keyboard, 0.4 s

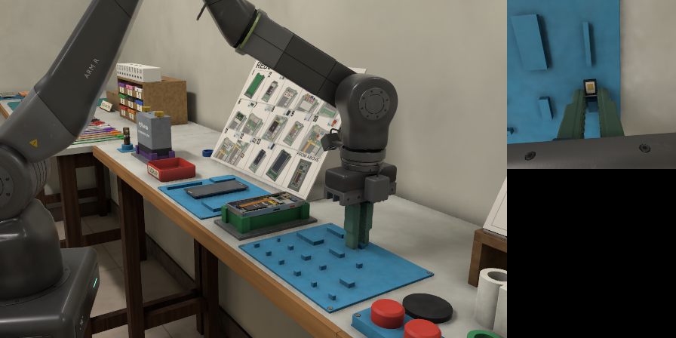R 168 321 736, 0 100 0, 85 0 53, 13. Camera 333, 0 27 96, 100 0 0

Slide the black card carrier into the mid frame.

> r13 x3
